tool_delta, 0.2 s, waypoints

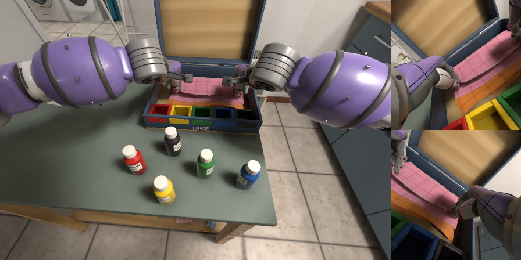R 135 348 420, 1 98 18, 3 -18 98, 0, tips 16 49 124, 21 61 126, 4 59 125, -13 56 120. L -63 350 440, 2 99 17, -13 17 -98, 0, tips 14 -50 124, 21 -60 126, 4 -58 125, -13 -56 120. Base. Head 5 52. Camera 394, 0 79 62, 100 0 0

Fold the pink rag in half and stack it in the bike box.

R500499502t501515494i499488496m500497499r500500500 L500501502500500500500t503485494i500513496m500504499r500500500 B500500500 E501500
